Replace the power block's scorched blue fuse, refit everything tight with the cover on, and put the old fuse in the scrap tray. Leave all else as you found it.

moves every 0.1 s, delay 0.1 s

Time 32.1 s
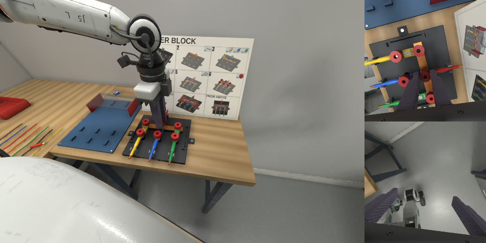C545 R602547254500600500569500428128e625510190 L481579326500600500515500599024e410493307

L501500500500447500500e505490495
L501500501500448500500e501497499
L501500501500448500500e501499500
L501500501500447500500e500500500
L501500501500447500500e499503502
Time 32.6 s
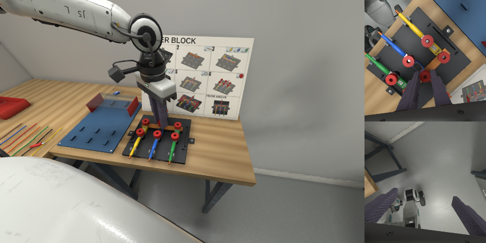C545 R602546254500600500569500428128e625510190 L481579326500600500424500565024e412490305

L501500501501448500500e499501501
L501500501501448500500e500500500
L501500501500448500500e501499499
L501500501500447500500e501500500
L500500501500447501500e501499500
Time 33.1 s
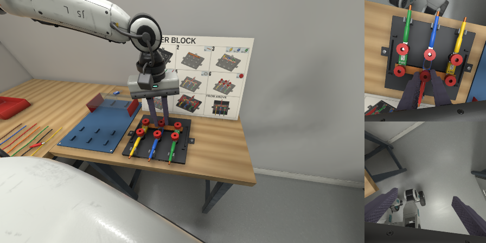C545 R602546254500600500569500428128e625510190 L481579326500600500404500471024e412490305

L500500501500448501500e501500501
L500500501500448501500e501499500
L500499501500448501500
L500499501500451501510e507489494
L500499501500469501509
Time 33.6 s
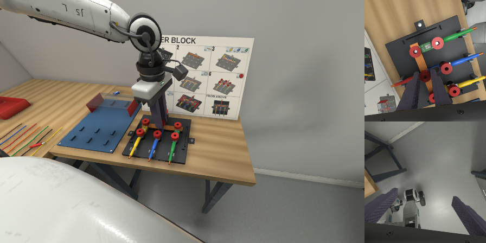C545 R602546254500600500569500428128e625510190 L481579326501600500472500404024e412489304

hold
hold
L500500500
hold
L500500499500504500500
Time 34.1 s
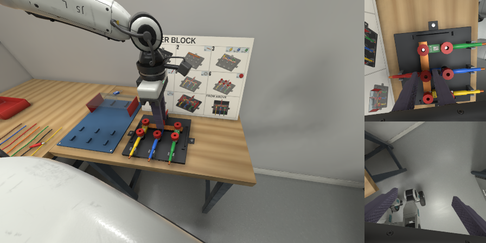C545 R602546254500600500569500428128e625510190 L481579326500600500490500400033e414487303

L500500500500522500500
L500500500500542500500
L500500500500551500500e493514509
L499500500500552500500
L499501500500552500500
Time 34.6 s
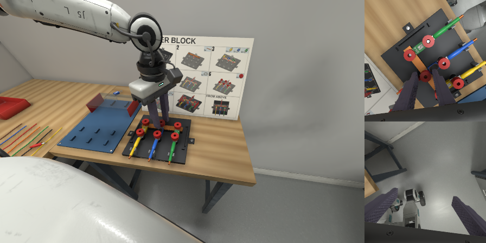C545 R602547254500600500569500428128e625510189 L481579326500600500433500426033e412491306

L500500500500553500500e496513506
L500500500500553500500
L500500500500552500500
L500500500500552500500e497510505
L500500500500552500500
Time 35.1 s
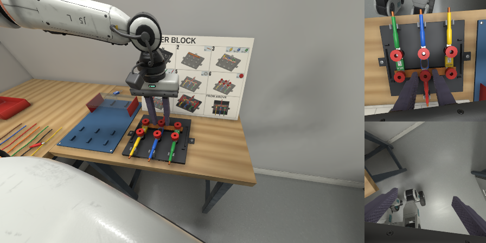C545 R602546254500600500569500428128e625510189 L481579326500600500402500517033e409496309

L500500501500552500500
L500500500499553500500e498510505
L500500500499553500500
L500501500500552499500
L500500500500552499500e498509503
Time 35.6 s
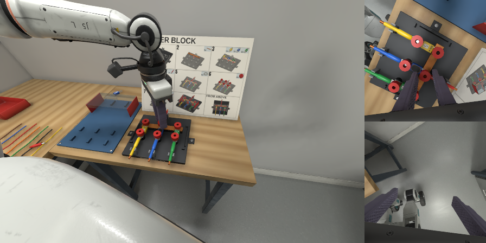C545 R602546254500600500569500428128e625510189 L481579326500600500462500593033e408502311

L500500500500552500500
L500500500500552500500e501499500
L500500500500553500500
L500500500500553500500
L500500500500552500500e501498499
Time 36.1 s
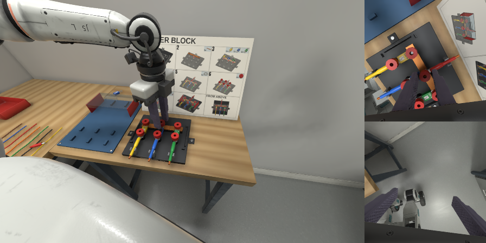C545 R602546254500600500569500428128e625510190 L481579326500600500558500581033e407504312

L500500500500552500500
L500500499500553500500
L500500500500552500500e501498500
L500500500500552500500
L500500500500553500500
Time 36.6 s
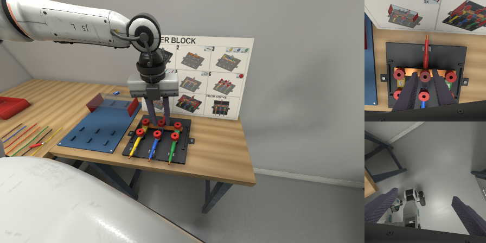C545 R602547254500600500569500428128e625510189 L481579326500600500600500495033e407504312

L500500500500549500500e501499499
L500500501500530500500
hold
hold
L500500500500500500466
